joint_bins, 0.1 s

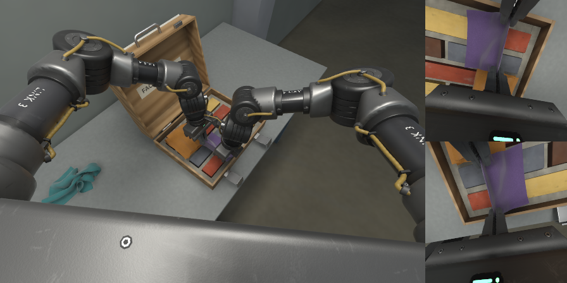R joints 73 5 -108 91 -63 -21 116, 448 -3 101, 8 13 -99, 84 -54 0, 4. L joints 79 11 -114 81 -57 0 37, 501 81 102, -9 -14 -99, -84 54 0, 4. Torso joints 935. Base. Head 6 60. Camera 116 7 773, 50 5 -87, 10 -100 0

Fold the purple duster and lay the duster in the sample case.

127 127 128 128 128 127 129 1 127 129 128 130 129 126 128 0 128 128 128 128 128 128
